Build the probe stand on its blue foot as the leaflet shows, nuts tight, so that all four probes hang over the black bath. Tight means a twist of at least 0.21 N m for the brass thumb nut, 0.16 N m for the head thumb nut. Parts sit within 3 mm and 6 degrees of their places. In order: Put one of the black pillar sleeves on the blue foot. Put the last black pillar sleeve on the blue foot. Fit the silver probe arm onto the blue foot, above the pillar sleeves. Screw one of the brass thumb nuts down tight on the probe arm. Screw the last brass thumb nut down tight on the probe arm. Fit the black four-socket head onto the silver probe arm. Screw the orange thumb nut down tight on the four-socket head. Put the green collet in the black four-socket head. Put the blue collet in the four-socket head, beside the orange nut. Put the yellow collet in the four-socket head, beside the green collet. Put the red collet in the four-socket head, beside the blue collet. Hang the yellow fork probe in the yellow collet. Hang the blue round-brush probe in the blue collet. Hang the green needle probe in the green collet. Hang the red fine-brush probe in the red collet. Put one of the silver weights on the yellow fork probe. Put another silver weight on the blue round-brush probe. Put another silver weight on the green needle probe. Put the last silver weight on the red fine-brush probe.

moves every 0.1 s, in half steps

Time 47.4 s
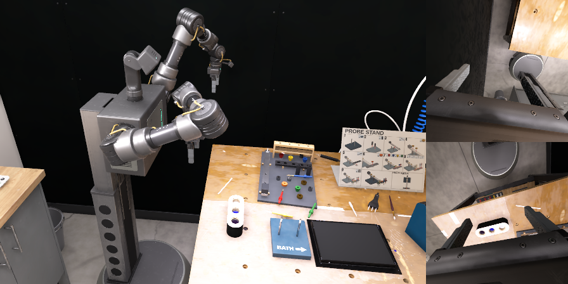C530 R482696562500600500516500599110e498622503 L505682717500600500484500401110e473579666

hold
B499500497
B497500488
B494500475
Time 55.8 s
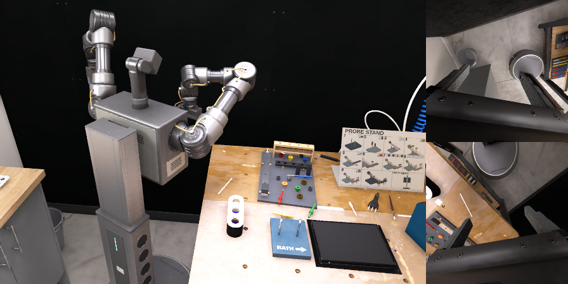C530 R474696615500600500417500555110e534622605 L343682699500600500583500445110e376579649

B501500543
L503500500 B500500538
B500500533
B501500528
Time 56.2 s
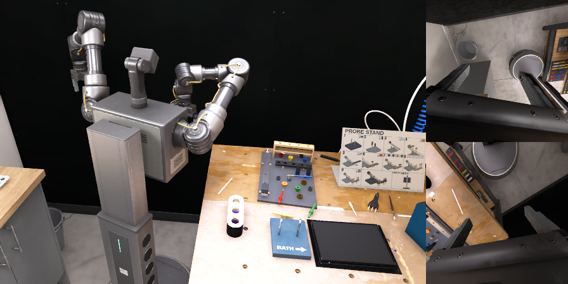C530 R467696621500600500410500544110e528622618 L325682688500600500590500456110e366579643

B501500523
R503500500 B500500518
L504500502 B500500513
L503498500 B500500508
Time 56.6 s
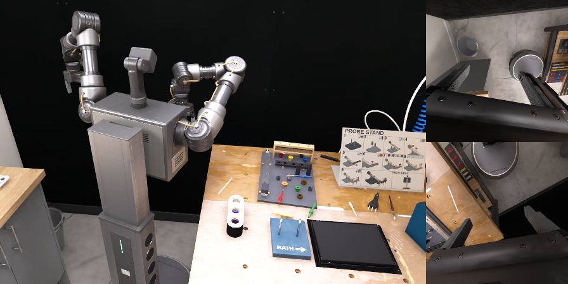C530 R464696623500600500408500540110e525622624 L319682684500600500592500460110e361579640

hold
R502500499
hold
hold
hold
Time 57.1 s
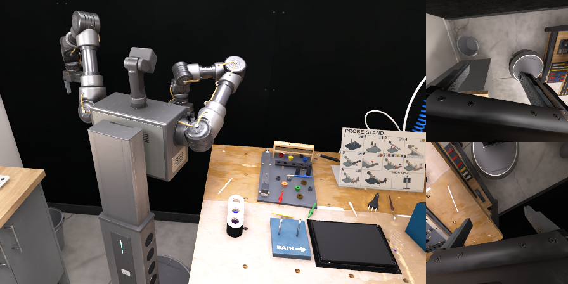C530 R464696623500600500408500539110e524622624 L319682684500600500592500461110e360579640

hold
hold
R496500501500502503500
R489504502499504508500
R478506505502506517500
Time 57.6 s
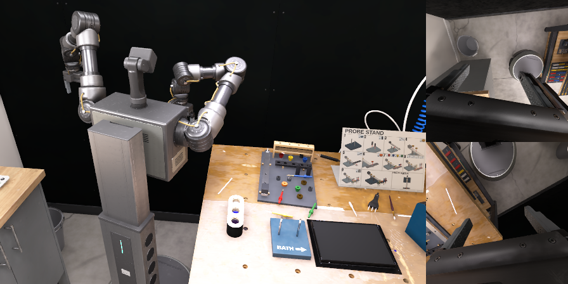C530 R463696624498600500409498541110e525623625 L319682684500600500592500461110e361579640

R468506509502510524500
R459504514502516533500
R449502517501520541500
R443496523499526548500
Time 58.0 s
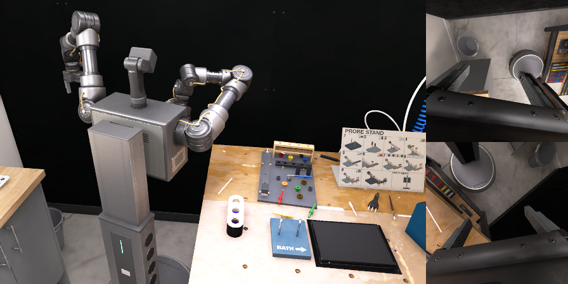C530 R453697627471596503418474552110e532633625 L319682684500600500592500461110e361579640

R443488528497534555500
R443478538494540561500
R450466546491548566500
R464456557489554570500
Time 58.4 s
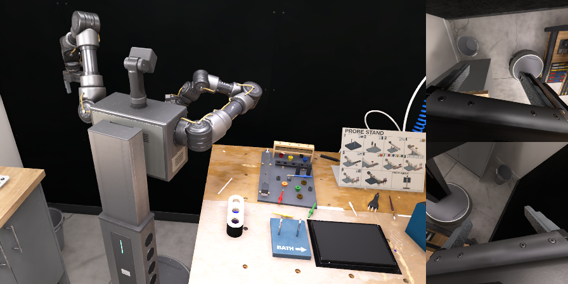C530 R441692636435575514457449574110e544652623 L319682684500600500592500461110e360579640

R484448567484562574500
R508444577480568578500
R539446588476572579500
R571452595473576579500
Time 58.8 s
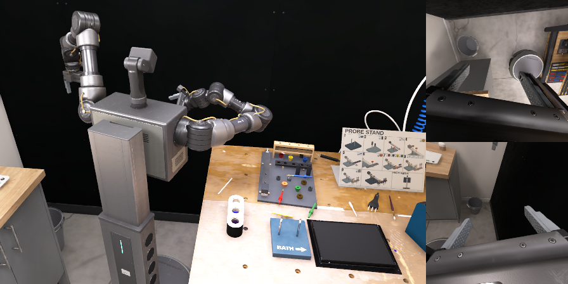C530 R445681653418538543525457586110e556676612 L319682684500600500592500461110e360579640

R603464596470580579500
R634482588468582580500
R659502574469582577500
R680520559470582576500
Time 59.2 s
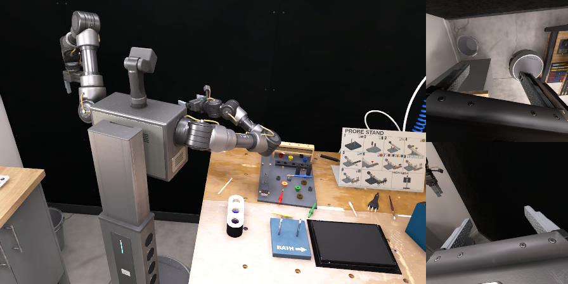C530 R470678668437513576577499564110e565697591 L319682684500600500592500461110e360579640

R693538540470582573500e525566381
R699554517472582569500e522548384
R695562494477580562500e517536388
R691568473480578557500e511528390
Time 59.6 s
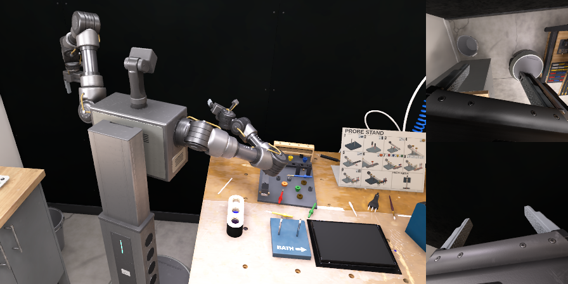C530 R515690672490512599584554502110e570707567 L319682684500600500592500461110e361579640

R675568455483572551500
R660566441485568544500
R643562433489564539500
R620554431492556531500
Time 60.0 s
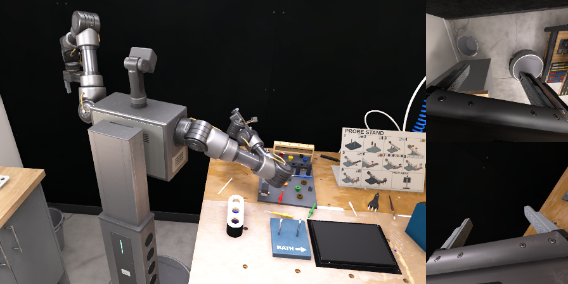C530 R547703659529524592555575463110e572708547 L319682684500600500592500461110e360579640

R603546433494550526500
R583534440495542522500
R564526448497534515500
R549522458496528511500e498500473
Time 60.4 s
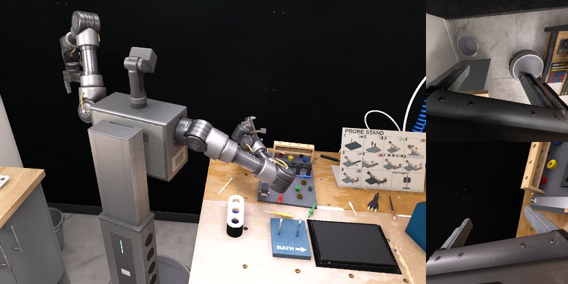C530 R563711647549532581531580449110e572706536 L319682684500600500592500461110e360579640

R532516470498520507500e497496484
R518504484500510503500e502494493
Re500500497
R502498499500502500500
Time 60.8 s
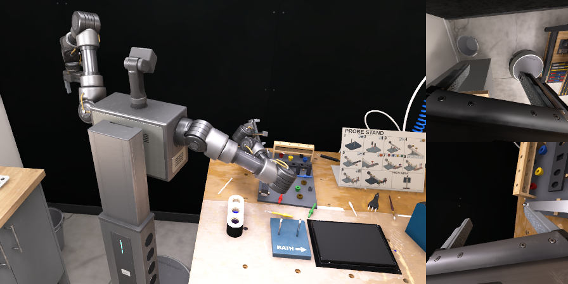C530 R566712644554534577526580447110e573705534 L319682684500600500592500461110e361579640

R500498500
hold
R500498503
R508488506504502502500
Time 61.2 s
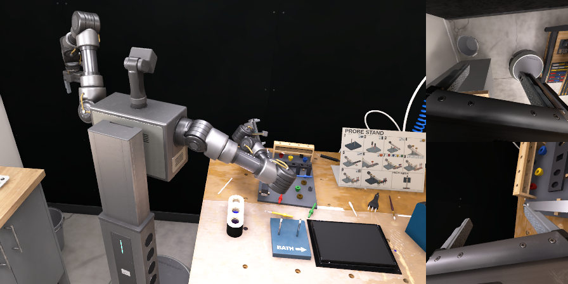C530 R566711645554534577525581447110e572705534 L319682684500600500592500461110e361579640

R524462519514506504500e502502511
R547426533529512506500e495512522
R572388541543518510500e496516538
R595350540556524513500e498512549
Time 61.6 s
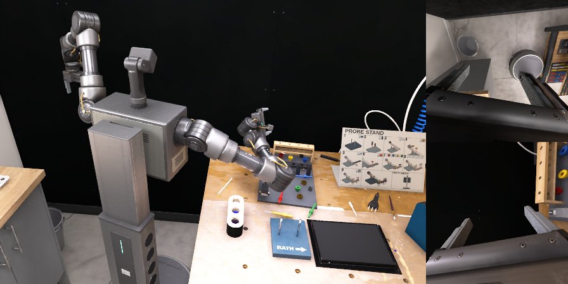C530 R578693652560519578516592465110e572706539 L319682684500600500592500461110e361579640

R617310529570528517500e496512566
R638284501582532522500e496508578
R655270462592534527500e495502589
R668270419603536530500e493494599
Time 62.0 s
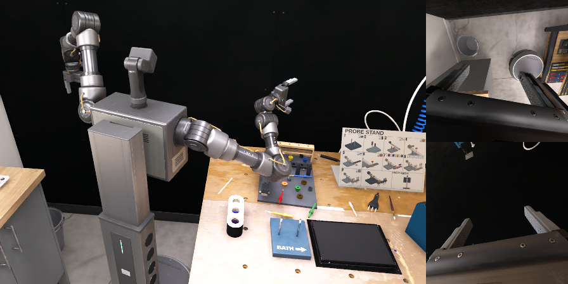C530 R607649650577487563497597523110e572708555 L319682684500600500592500461110e361579640

R677294377609536535500e489482610
R678340342613536540500e487468611
R674398322616536546500e484454614
R659466326612534551500e480442615
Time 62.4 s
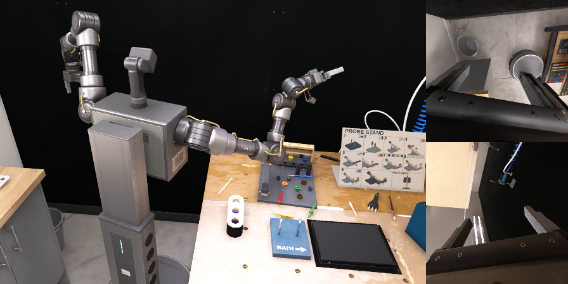C530 R639621622592476530488556582110e569702578 L319682684500600500592500461110e361579640

R639530355606530556500e476430613
R614584397600526562500e471420607
R582622451590520565500e467414597
R548640504579514567500e465410585
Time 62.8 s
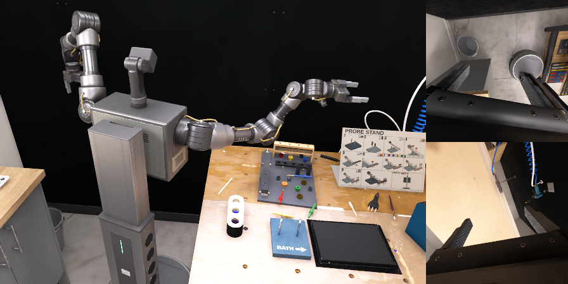C530 R665639599599512505498476597110e563687600 L319682684500600500592500461110e361579640

R516638549566508565500e463410574
R488622584555502561500e461412565
R467602602545498556500e465420551
R454578603533494548500e469428540
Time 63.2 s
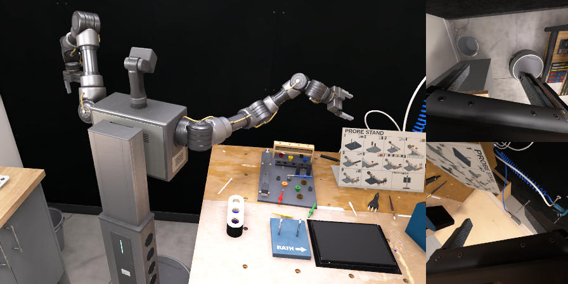C530 R662663617586548516516444581110e555670614 L319682684500600500592500461110e361579640

R453552590524492537500e475442526
R459534569516492528500e482452518
R473520542510496518500
R486508520505498509500
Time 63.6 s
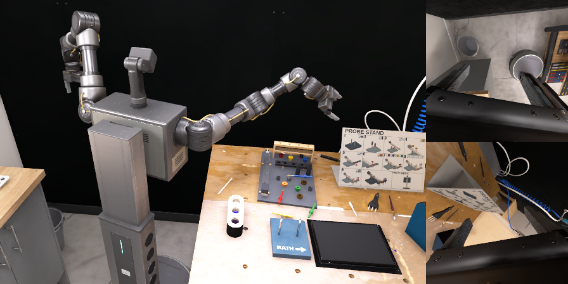C530 R655669630576559525523439576110e551661618 L319682684500600500592500461110e361579640

hold
hold
R502500499
hold
R502498496502502499500
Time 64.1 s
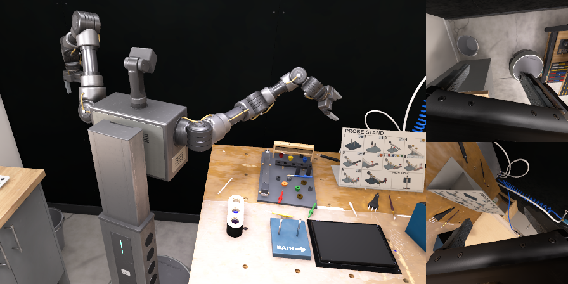C530 R655669630576560526523439576110e551660618 L319682684500600500592500461110e361579640

R507494484507508502500
R513490463517520504500e502480496
R519488439529536506500e502472496
R521492416540550510500e500464494
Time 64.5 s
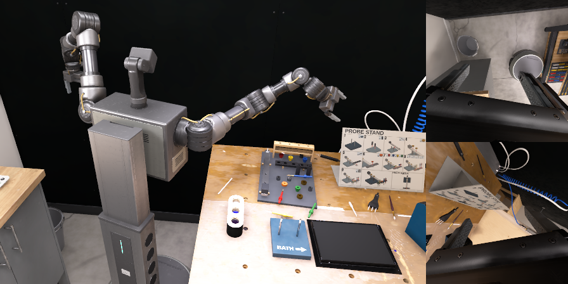C530 R657668623578559522534431564110e551657618 L319682684500600500592500461110e361579640

R519502397551562514500e509454489
R512516385558570519500e508448485
R498540381563580525500e508442482
R479564384566586531500e503438482
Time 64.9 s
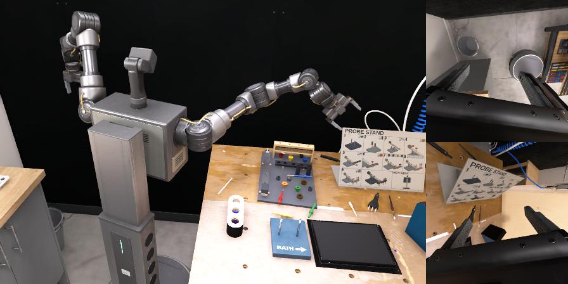C530 R660671600577563508563423507110e552647615 L319682684500600500592500461110e361579640

R458586396565592536500e503438479
R434604417561592543500e500436476
R411614445556592547500e498436476
R392614472549588550500e496438474
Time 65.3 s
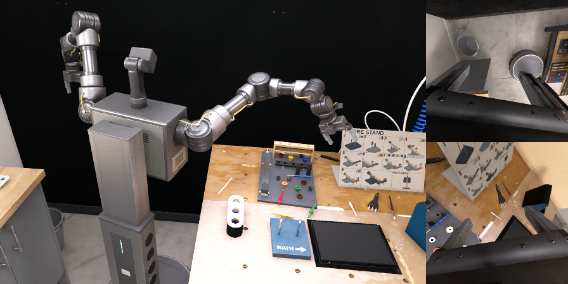C530 R650689583560580497564450442110e552634610 L319682684500600500592500461110e361579640

R378606496540580553500e495440473
R374588516529568552500e496450474
R376570527522558550500e496458477
R388550533514546544500e496462477
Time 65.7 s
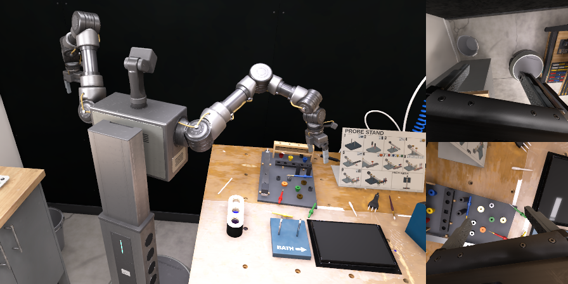C530 R622711584521598498527492404110e551623605 L319682684500600500592500461110e361579640

R407532530507534536500e497470481
R430520523505524527500e498478486
R458510515502514517500e499486490
R481504506e500494494
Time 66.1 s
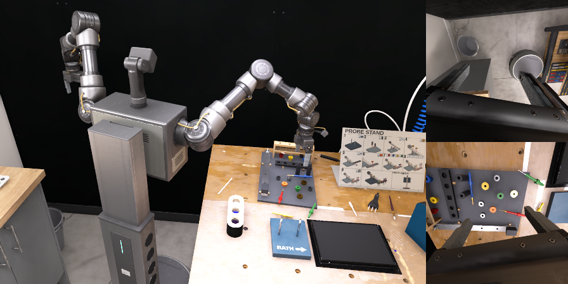C530 R607716589501600500509500400110e550618602 L319682684500600500592500461110e361579640

R496500501500500503500e502500499
hold
hold
R505510512500504500460
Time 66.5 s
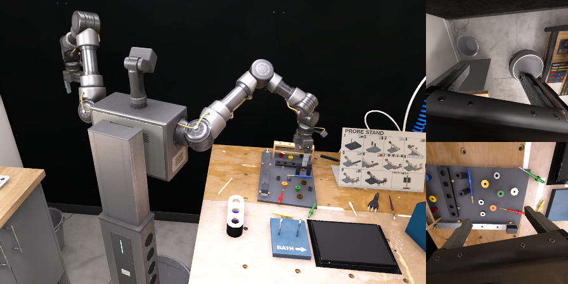C530 R606716589500600500509500400110e550618602 L319682684500600500592500461110e361579640

R509520529500508500460
R517534551500514500460
R523546567502518499460
R527556580502520499460
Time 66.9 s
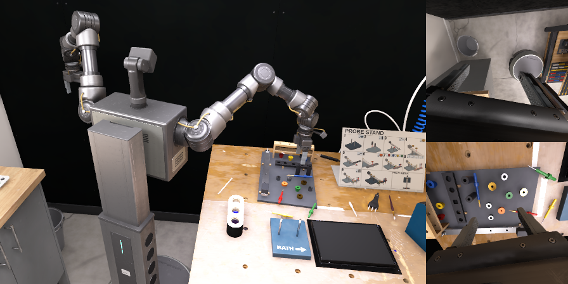C530 R609721597500600500501500400083e553623604 L319682683500600500592500461110e360579640

R530558585500522500462
R528556582500522500500
R524552571502520499500
R515544545502512499500e515550505
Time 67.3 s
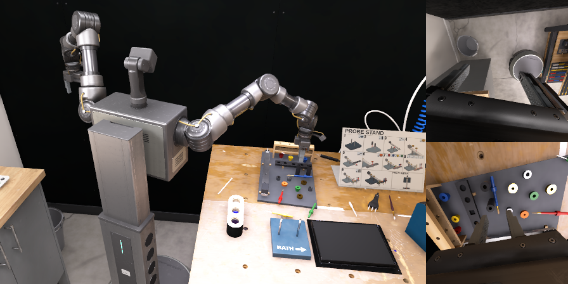C530 R615733614500600500486499401038e558635605 L319682684500600500592500461110e360579640

R506536519502506499500e508542509
R500522503
hold
hold
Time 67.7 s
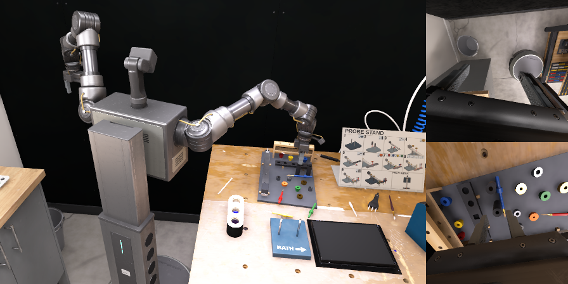C530 R616740618500600500482500402038e559641606 L319682684500600500592500461110e361579640

R500498500
R500502500
R498516501
R497530500500498500500e502530509
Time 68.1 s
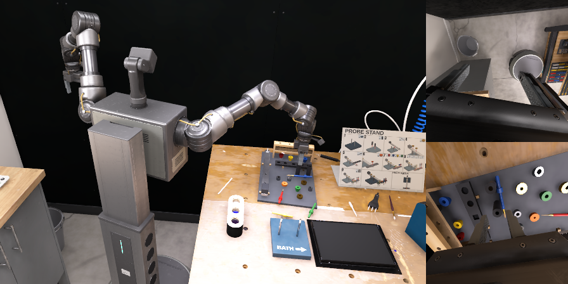C530 R616742618500600500482500402038e559642606 L319682684500600500592500461110e361579640

R497538500e503540510
R500538500
R500536500
R499530498
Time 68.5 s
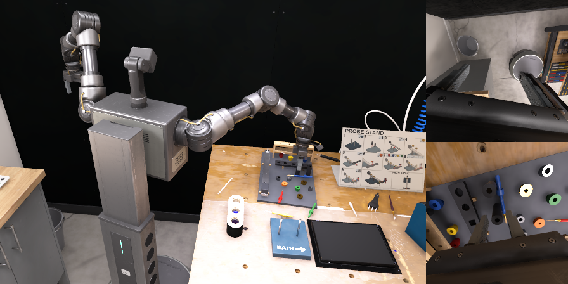C530 R616749618500600500483500402038e560649607 L319682684500600500592500461110e361579640

R500516500
hold
hold
R500500500500500500480
hold
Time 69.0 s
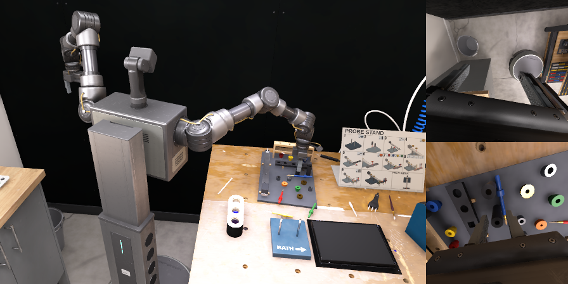C530 R616751618500600500483500402038e560651607 L319682684500600500592500461110e361579640

hold
hold
R498498501
R497488500
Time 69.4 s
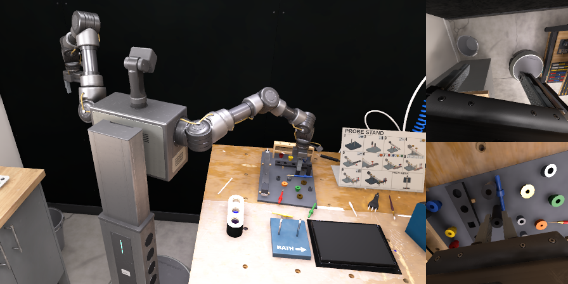C530 R616751618500600500483500402021e560651607 L319682684500600500592500461110e361579640

R500476500500500500496
R500464500
R499460498
R499464498
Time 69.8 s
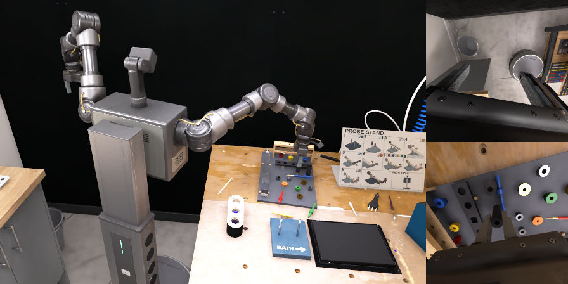C530 R616746618500600500483500402021e559646608 L319682684500600500592500461110e361579640

R500474500
R500486500
hold
hold
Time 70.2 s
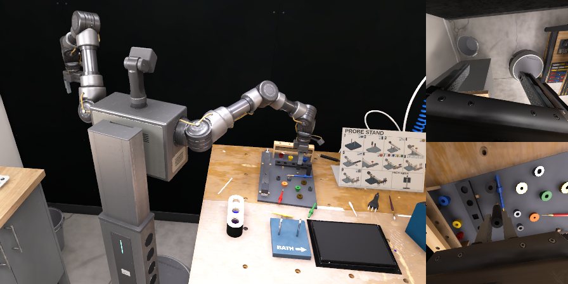C530 R615741618500600500483500402021e558643607 L319682684500600500592500461110e361579640

hold
R494496484
R487492464
R476486439500498500500
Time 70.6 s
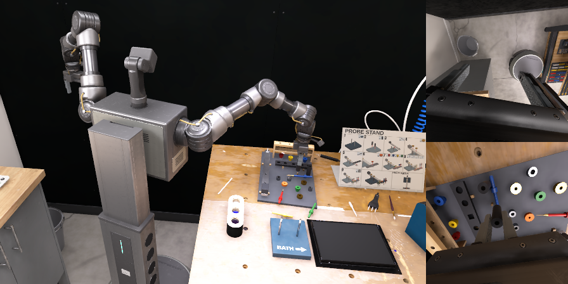C530 R614740613500600500483501401021e557641608 L319682684500600500592500461110e361579640

R469482421
R463480405
R461478402498498501500
R460478398
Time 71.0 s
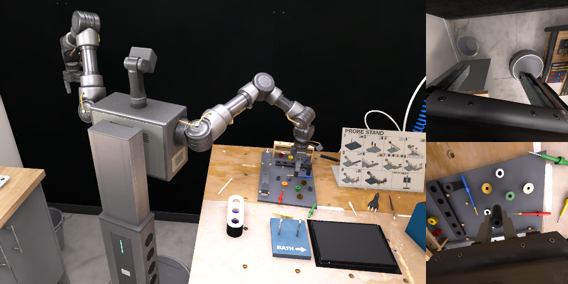C530 R607736596501600500484500401021e554635609 L319682684500600500592500461110e361579640

R460478398500498500500
R458480396500498500500
R460480395
R461480396500498503500
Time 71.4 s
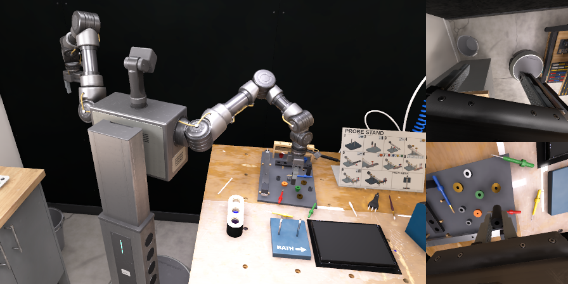C530 R597731572501600501485501401021e555631606 L319682684500600500592500461110e361579640

R460480398500496503500
R460480398
R461480399
R461480399498498501500
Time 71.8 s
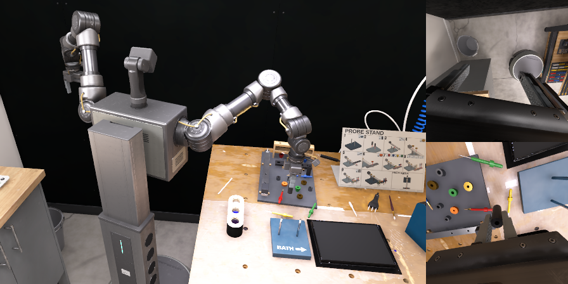C530 R589727550500600501487501401021e560628597 L319682684500600500592500461110e361579640

R461480399
R460478398500498500500
R460480398500498500500
R461480396
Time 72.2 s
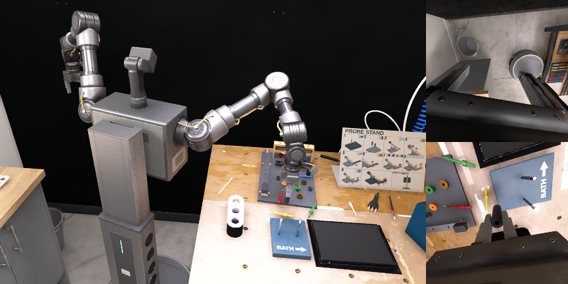C530 R580723529500600501489501401021e567625584 L319682684500600500592500461110e360579640

R461480399498498501500
R462480404
R467484415500498500500
R479500444
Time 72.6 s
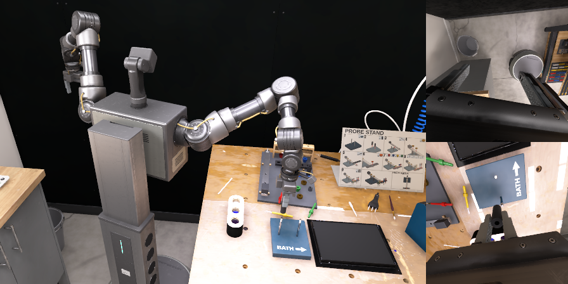C530 R574719512500600501490501400021e572624567 L319682684500600500592500461110e360579640

R489516475
R498514494
hold
R501500502
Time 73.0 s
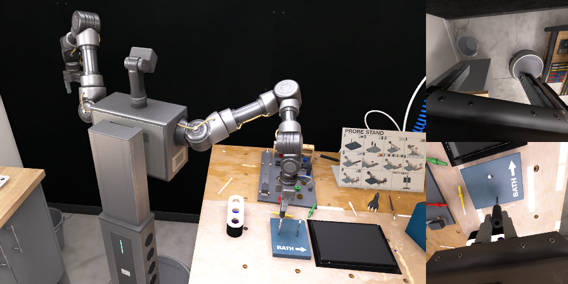C530 R572722508500600501490501400021e574626563 L319682684500600500592500461110e360579640

hold
R500502500
R500510500499500498500
R501518502
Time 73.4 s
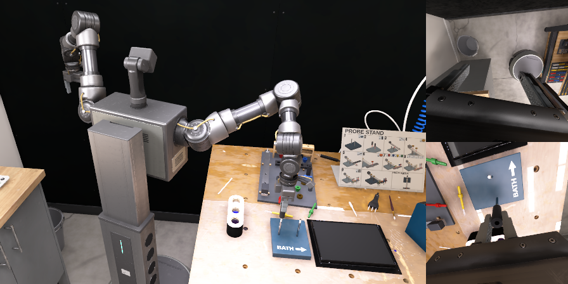C530 R572723508500600500490500400021e574627564 L319682683500600500592500461110e361579640

R501520502
R502522499
R500530500
R500538500
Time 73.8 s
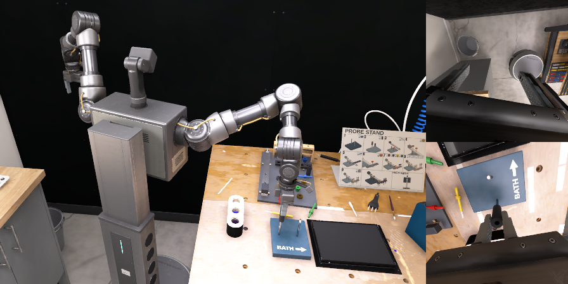C530 R573729509501600500490500400022e575630563 L319682684500600500592500461110e361579640

R500544500
R500552500
R500554500
R500554500
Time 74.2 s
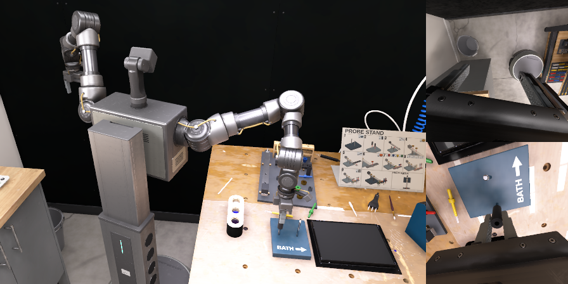C530 R573740508500600500490500400021e578636560 L319682684500600500592500461110e360579640

R500546500
R501538502
R501528502
R501520502
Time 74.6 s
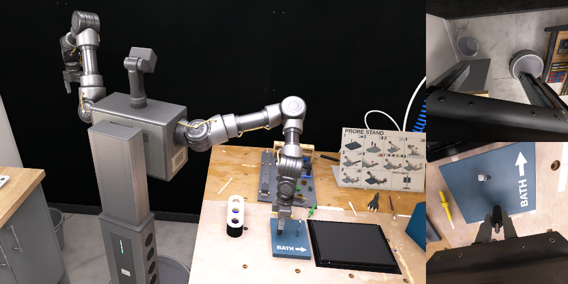C530 R573747509500600500490500400021e580640557 L319682684500600500592500461110e361579640

hold
R500504500
hold
hold
R501500502500500500515
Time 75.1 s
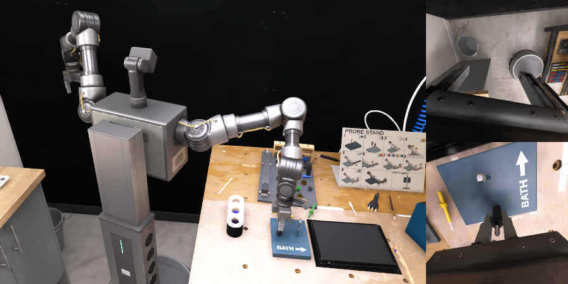C530 R573748508501600500490500400021e580641557 L319682684500600500592500461110e361579640

R501500502500500500512
hold
hold
R500496500
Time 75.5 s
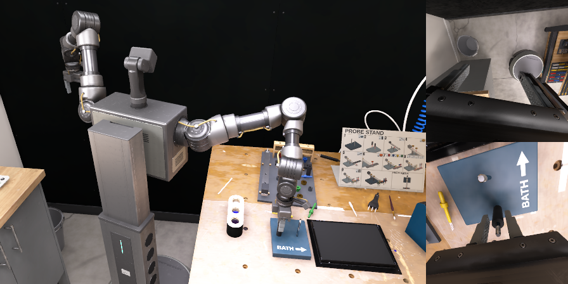C530 R573748509501600500490500400033e580641557 L319682684500600500592500461110e361579640

R499482498
R499464498
R501446502e487464516
R505436509
